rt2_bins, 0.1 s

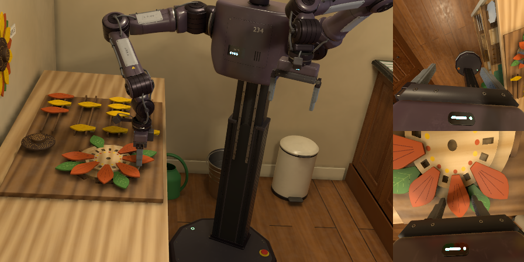R 416 -261 53, 0 -1 -100, -91 -42 0, 63. L 454 235 422, 0 0 -100, 0 -100 0, 110. Base. Camera 1788 412 980, -84 -29 -46, -37 92 10

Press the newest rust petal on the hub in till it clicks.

0 129 126 134 128 128 128 108 128 128 128 128 128 128 0 128 128 128
